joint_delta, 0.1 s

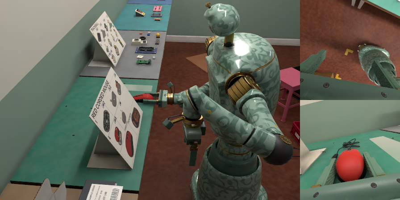R joints -4 23 -31 123 -60 -54 -86, 476 -203 17, 99 -14 0, -14 -99 3, 61. L joints 143 97 -106 126 160 -147 91, 339 441 197, 0 0 -100, 0 -100 0, 110. Torso joints 227. Base. Camera 502 1223 903, -3 -85 -53, -100 4 -1

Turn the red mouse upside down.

R501500501505506499493487 B500500500
